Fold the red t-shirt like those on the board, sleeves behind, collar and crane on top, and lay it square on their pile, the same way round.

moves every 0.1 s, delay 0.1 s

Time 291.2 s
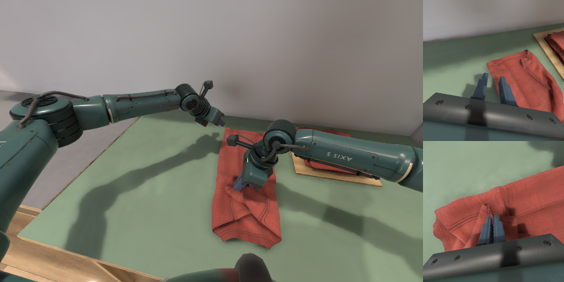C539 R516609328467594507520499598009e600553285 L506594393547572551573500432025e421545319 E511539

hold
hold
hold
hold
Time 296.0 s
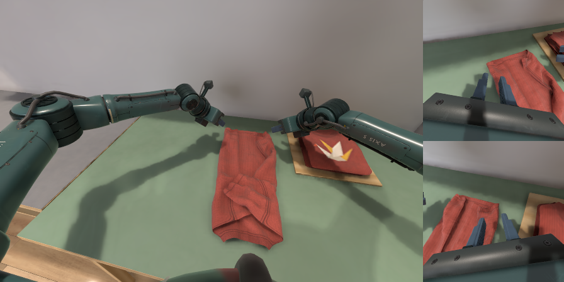C539 R559593383475570567594500534035e608554278 L506594393547572551573500432025e421545319 E511539

R495501503
R491503505
R487505507
R486506508e488498511
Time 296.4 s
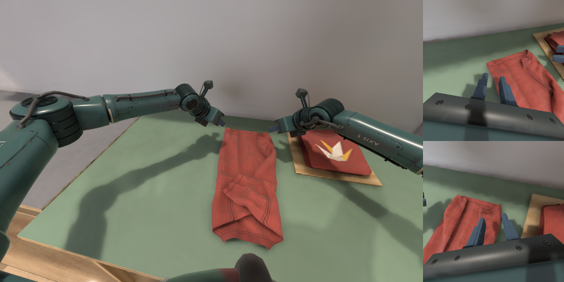C539 R555595385475570567594500535035e605555281 L506594393547572551573500432025e421545319 E511539

R486507509e487499511
R486507509
R487510507
R488511507
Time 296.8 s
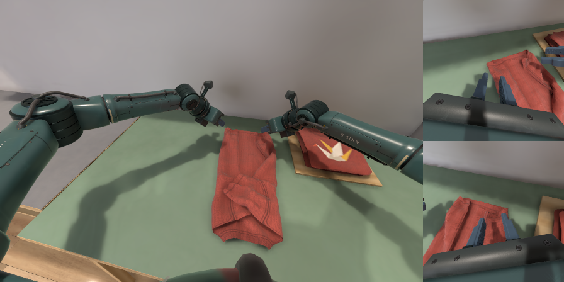C539 R549598388475570567594500535035e599556285 L506594393547572551573500432025e421545319 E511539

R489512507
R491512506
R493513504
R495513503
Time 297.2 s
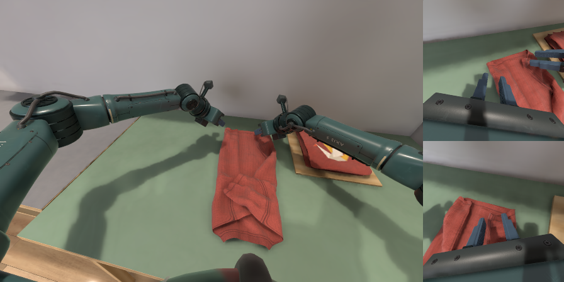C539 R545604391475570567594500534035e594558287 L506594393547572551573500432025e421545319 E511539

R496512503
R498511502
R498510500499500500500
R500508500
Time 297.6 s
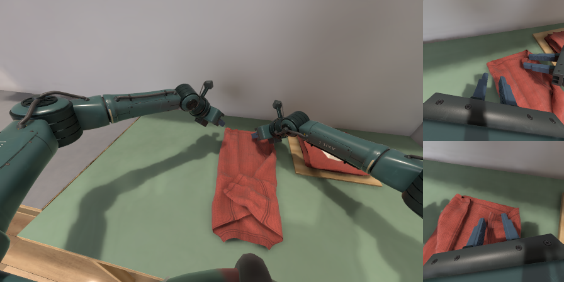C539 R544608392475570567594500534035e592560288 L506594393547572551573500432025e421545319 E511539

R500505500
hold
R500500500
hold
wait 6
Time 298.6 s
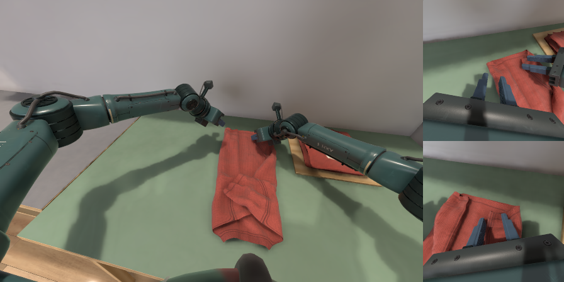C539 R544610392475570567594500534035e591561288 L506594393547572551573500432025e421545319 E511539

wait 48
R500501500
R500503500
R500504500
R500504500
hold
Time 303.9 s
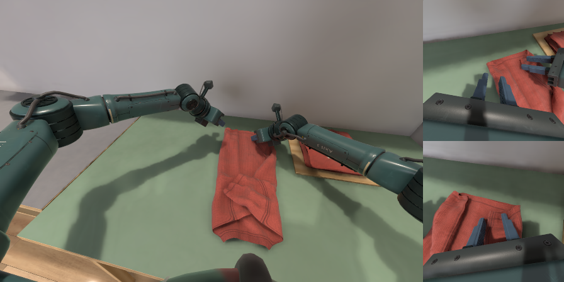C539 R544611392475570567594500534035e591562288 L506594393547572551573500432025e421545319 E511539

hold
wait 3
R500501500500500500490
R500501500500500500490
R500501500500500500490
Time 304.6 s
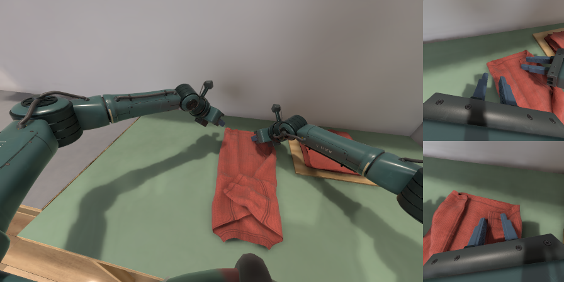C539 R544611392475570567594500534025e591562288 L506594393547572551573500432025e421545319 E511539

R500500500500500500490
hold
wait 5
R500501500500500500492
R500501500500500500492
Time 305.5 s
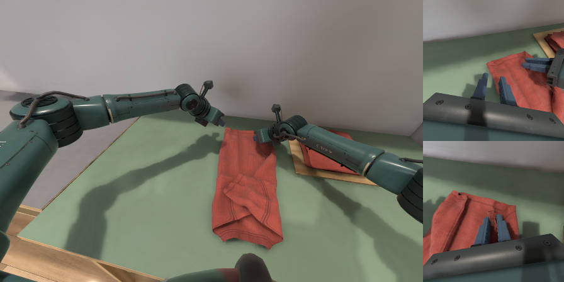C539 R544611392475570567594500534015e591562288 L506594393547572551573500432025e421545319 E511539

R500501500500500500492
hold
R500500500500500500495
hold
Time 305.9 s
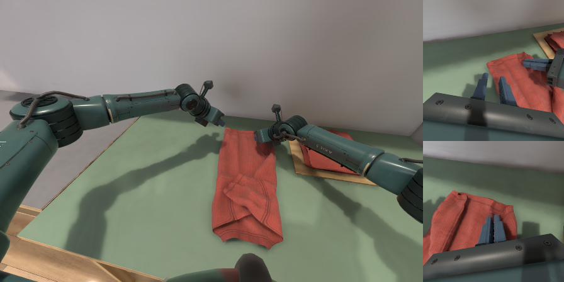C539 R544611392475570567594500534004e591562288 L506594393547572551573500432025e421545319 E511539

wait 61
R500499501
R500496502
R500494503
R501494504
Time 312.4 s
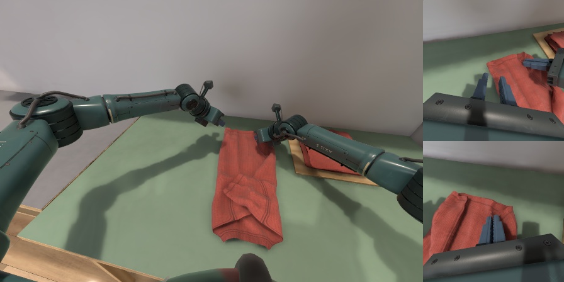C539 R544610393475570567594500534004e591561288 L506594393547572551573500432025e421545319 E511539

R502495505
R501495506
R502496507
R503497508
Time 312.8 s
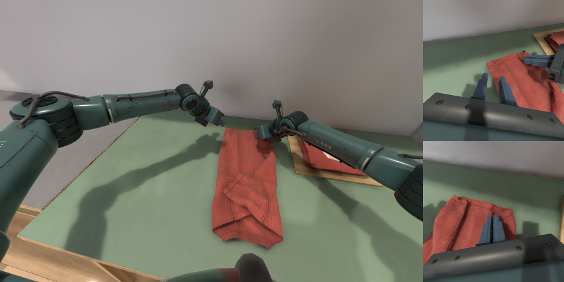C539 R545608395475570567594500534003e589560290 L506594393547572551573500432025e421545319 E511539

R503498509
R502499509
R502501508
R502501506
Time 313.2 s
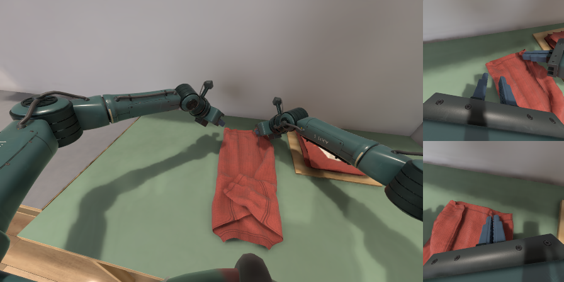C539 R546607399475570567594500534003e585560291 L506594393547572551573500432025e421545319 E511539

R502501504
hold
hold
hold
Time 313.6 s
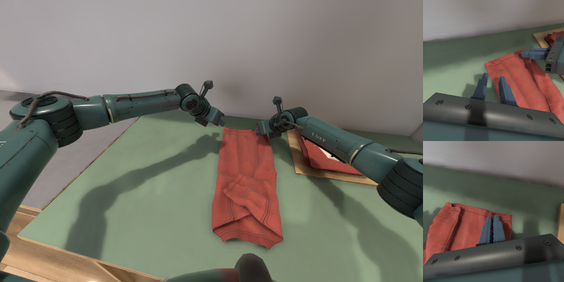C539 R546607400475570567594500534003e584560292 L506594393547572551573500432025e421545319 E511539

R500501500 L504502504500500500511
R501502500 L509504509
R502503501 L513507511
R502504501 L513508511
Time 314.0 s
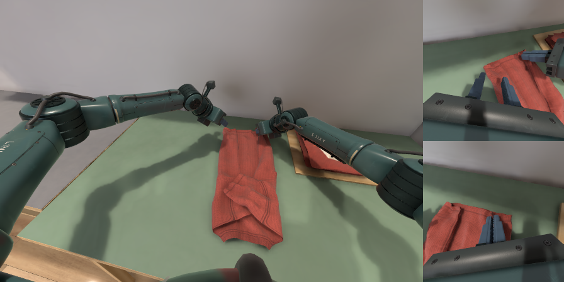C539 R547608400475570567594500534003e584561292 L510595396547572551573500432036e426547320 E511539

R501503501 L513509511
R501502500 L512509511
R501501500 L507506507
R501501500
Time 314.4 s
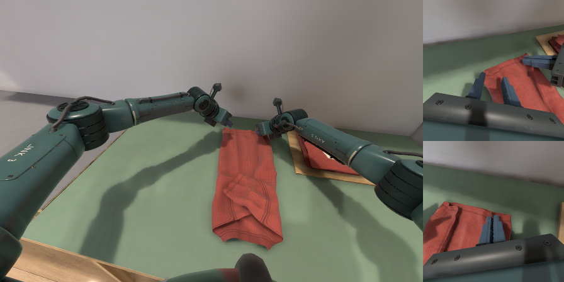C539 R547609400475570567594500534003e583561292 L514599400547572551573500432036e434549321 E511539

L500499500
hold
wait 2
R500500500500501500532 L505505504
R501501501 L509510507
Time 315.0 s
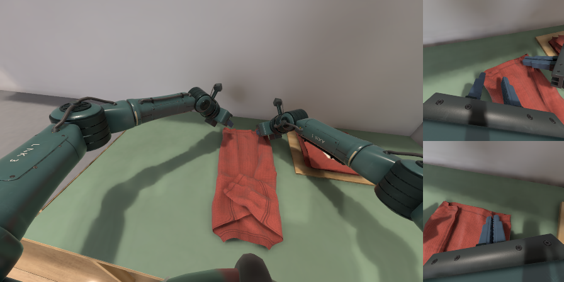C539 R547609400475570567594500534004e584561292 L514599401547572551573500432036e435550321 E511539

L509513507
R500500500 L506513506
L504512505
L504512503
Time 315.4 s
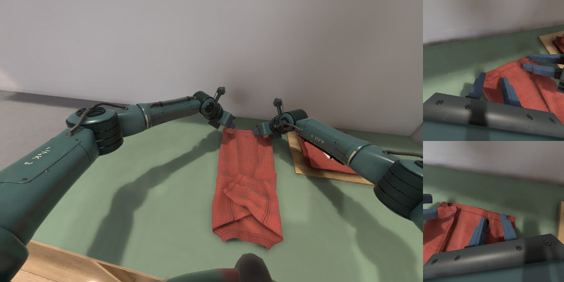C539 R547609400476570568594500534036e583561292 L518604404547572551573500432036e441554321 E511539

L502511501
L501509501
L500505501500499499500
hold
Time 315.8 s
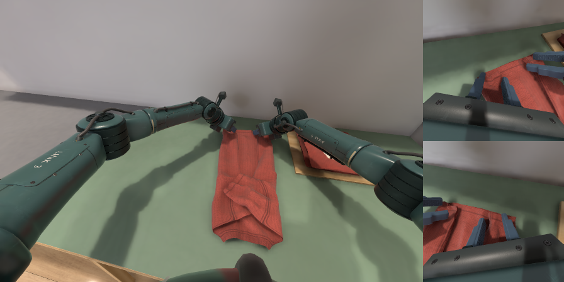C539 R547609400476570568594500534035e583561292 L519609404547572551573500432036e443556321 E511539

hold
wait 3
L500499500
hold
hold
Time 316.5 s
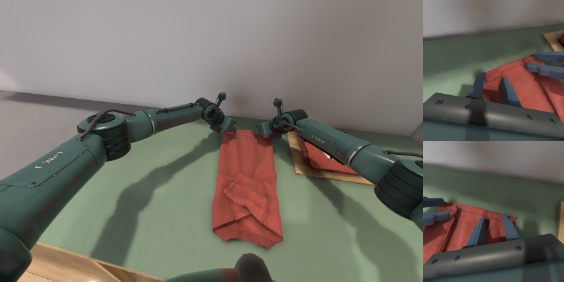C539 R547609400476570568594500534035e583561292 L519609404548572551574499432036e443556321 E511539

hold
R503499499 L500502498
R505499498 L500503497
R505501498 L500505497
R503504498 L500505499
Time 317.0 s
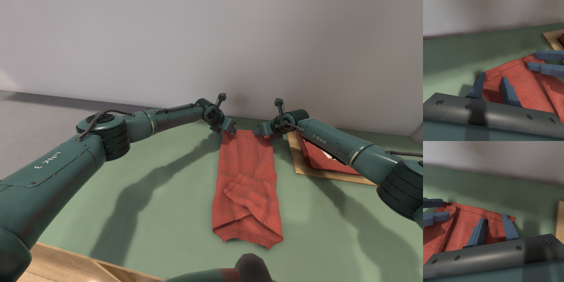C539 R549609400476570568594500534035e585561291 L519609403548572551574499432036e442556321 E511539

R501505499 L500506499
R500505500 L501505499
R500504500 L500504500
hold
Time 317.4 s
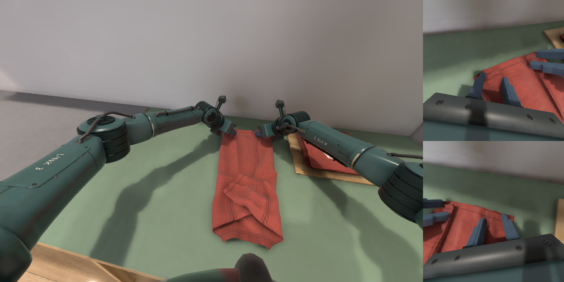C539 R549611400476570568594500534036e585562291 L519612403548572551573500432036e443557321 E511539

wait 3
R500502500 L500501500
R500503500 L500502500
hold
hold
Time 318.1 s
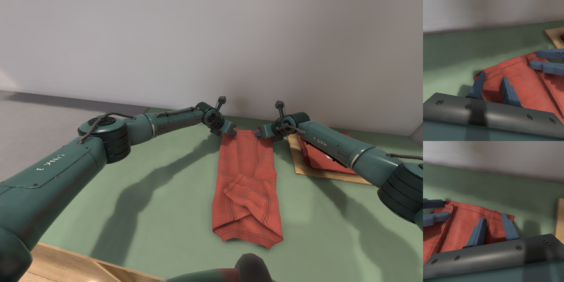C539 R549611400476569568594500534035e585562291 L519612403548572551573500432036e443558321 E511539

hold
hold
hold
L500502501
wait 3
L500502500
L500503500
hold
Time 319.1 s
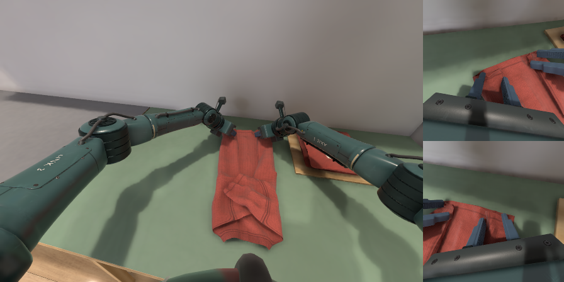C539 R549611400476569568594500534035e585562291 L519612403548571551573500432036e443558321 E511539

hold
R499503500499500500490 L501503500500500500490
R499503499499500500490 L501503499500500500490
R498503499499500500490 L501503498499500501490
R498503499499500500496 L501503499
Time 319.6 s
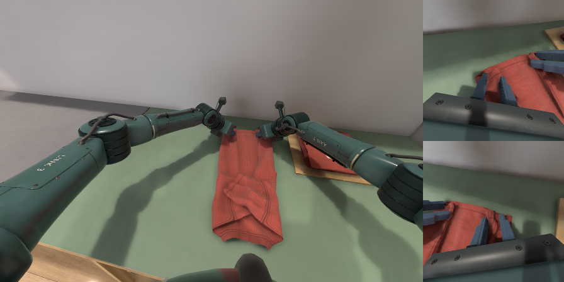C539 R549611400476569568594500534025e585562291 L519612403548571552574500432022e443558321 E511539

hold
L501503499
Le500496500
hold
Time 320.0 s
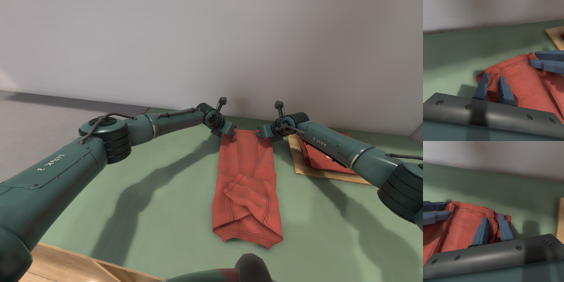C539 R549611400476570568594500534022e585562291 L519612403547572552574500432022e443557321 E511539

hold
hold
R499503499500500500490 L501503499500500500490
R498503499 L502503498
R497503499 L502503498499501500500
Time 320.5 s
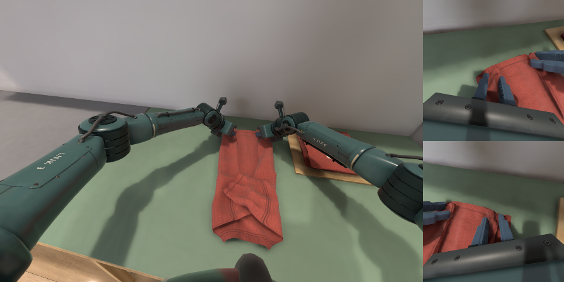C539 R548611399476569568594500533017e585562291 L520612403547571552574500432017e443557321 E511539

L501503499
L501503499
hold
L501503499
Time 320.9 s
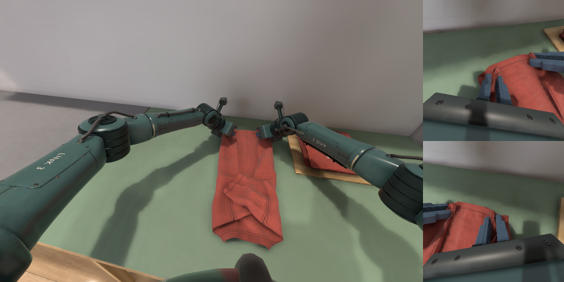C539 R548611399476569568594500533013e585562291 L520612402548571551573500432012e443557321 E511539

hold
R499503499499500500494 L501503499499500500494
R498503499499500500494 L501503499499500500494
R498503499 L502503498
R497503499 L502503498500500501500
L502503498
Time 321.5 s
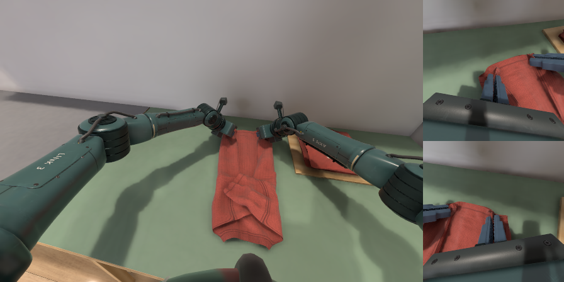C539 R548611399476569568594500533005e585562291 L520612402548571551573500432004e443557321 E511539

hold
hold
hold
R498499497499499500500 L501499497
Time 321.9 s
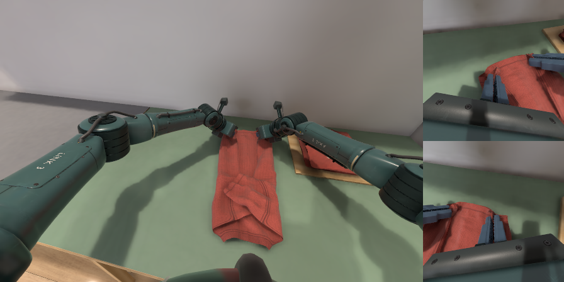C539 R547611399476569568594500533005e585562291 L520612402547571552574500432004e443556321 E511539

R498494495499498500500 L500494494
R498488493 L500489492
R498484491500498500500 L500485490500501500500
R499483489500498500500 L499483488
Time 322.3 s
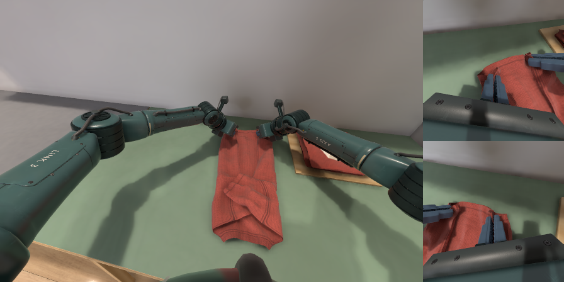C539 R547607395475570567593500536005e590560289 L521608398548571551573500432004e439554321 E511539

R498483488500498500500 L499483487
R498483486499498500500 L499483486
R498484486 L499483485499501499500
R499486487500498500500 L498486486
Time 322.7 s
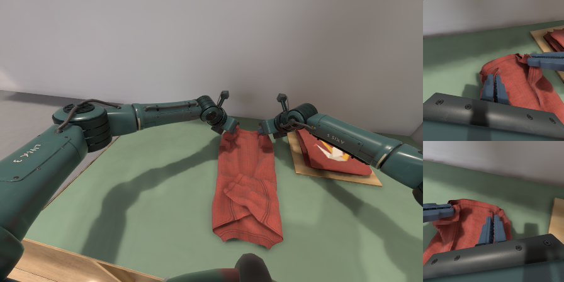C539 R546600390473570566593500538005e596557287 L520601392548571551573499431004e433549321 E511539

R498489489 L499489489500501500500
R499494494 L500494494
L500498498
hold
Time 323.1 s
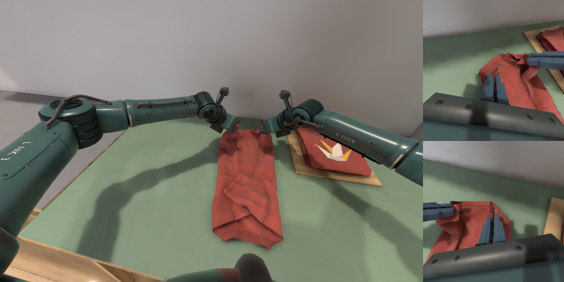C539 R546597387472570566592500539005e599555285 L520598389549571550572500431004e430548321 E511539

R500500500
hold
hold
hold
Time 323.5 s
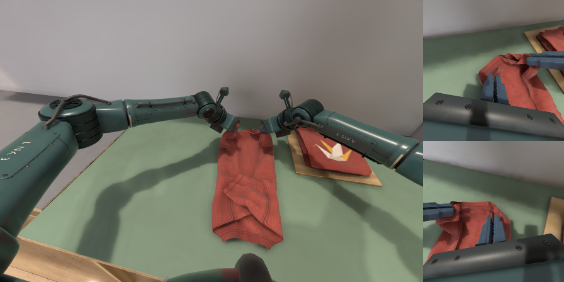C539 R546597387472570566592500539005e599555285 L520598389549571550572499431004e430548321 E511539

hold
R500496496 L497497496
R500493491500499501500 L495493492e491491499
R500491488 L493491489501501500500
R500491486500498500500 L492491487
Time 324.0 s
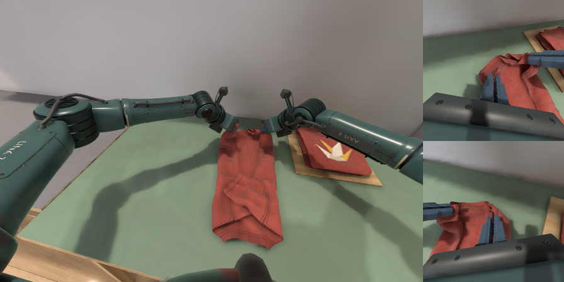C539 R546595384471570565592501540005e602555283 L518595387549571550572500430004e427545320 E511539

R499491484 L491491485500501500500
R499491482500498500500 L491491483
R498492481500498500500 L492493481500501499500
R498493480500498500500e513494489 L492494480500502499500
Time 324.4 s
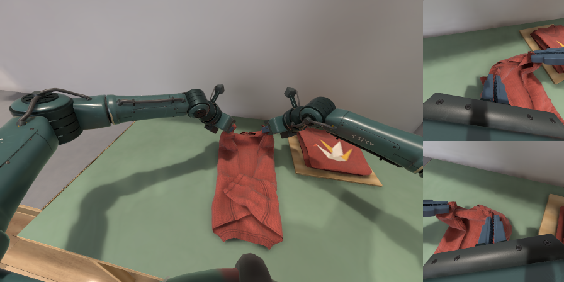C539 R545591377470570565591500542005e607553279 L515592380550571550571500429004e419543318 E511539

R497495479500498500500 L493494480
R497496479500498501500 L493495480500502500500
R497497479500498501500 L494497480
R497498479500498500500 L495498480501501500500
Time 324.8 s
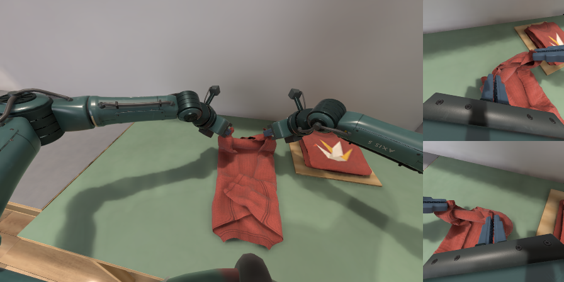C539 R544589367467569564589501545005e612552274 L511589371552570549569500428004e412543316 E511539

R497499480500498500500 L496499481
R498500482500498500500 L496500483500501500500
R498500485 L497500485e492496497
R498500487500499500500 L497500487500501500500
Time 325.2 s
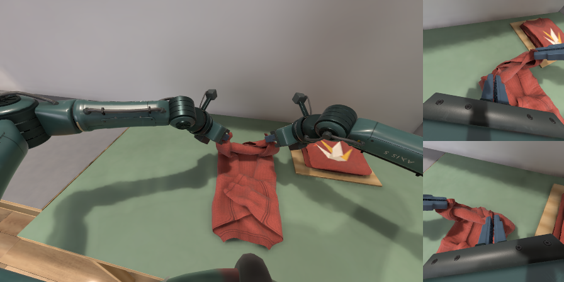C539 R543588359466569563588500547005e616552270 L510589363552570549568500427004e409542314 E511539

R498500492 L499499492
hold
hold
hold
hold
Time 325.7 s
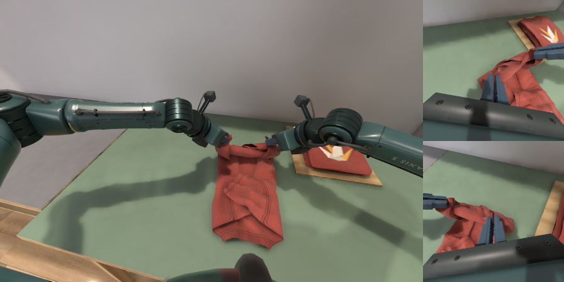C539 R543588356465569563588500548005e617552269 L509588361553570548568500426004e408542314 E511539

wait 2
R500498500e500494500 L500498500e499499500
R500492500e500489500 L500493500e499493500
R500484500e500483500 L499485500e499485500
R500478500e500478500 L500478500e499478500
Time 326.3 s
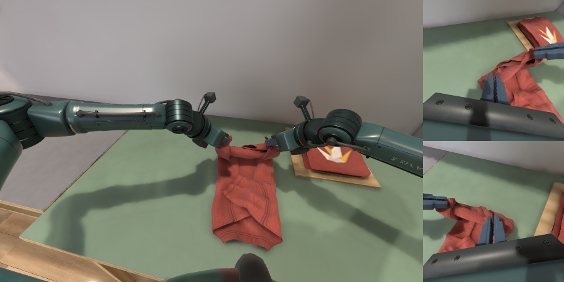C539 R543588356465569563588500548005e617552269 L509589360553570548568500426004e408543313 E511539

R500473500e500475500 L500473500e499474500
R500473500e500475500 L500472500e499475500
R500475500e500476500 L500475500e499476500
R500477500e500477500 L500477500e500477500
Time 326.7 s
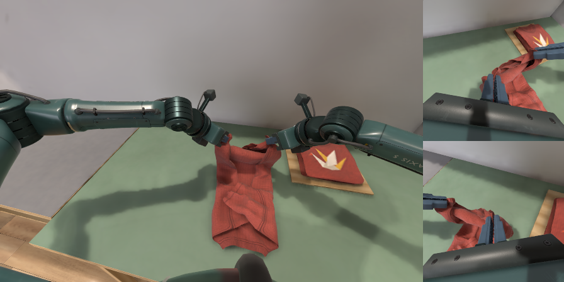C539 R543587356465569563588500548005e617551269 L509587361553570548568500426004e408542313 E511539

R500478500e500478500 L500478500e500478500
R500482500e500480500 L500482500e500480500
R500489500e500486500 L500490500e500486500
Le500495499
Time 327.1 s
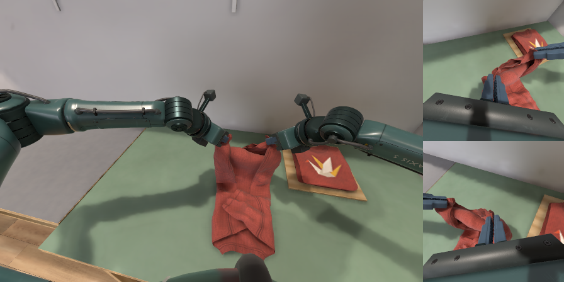C539 R543587356465569563588500548005e617551269 L509588361553570549568500426004e408542314 E511539

hold
hold
hold
hold
hold
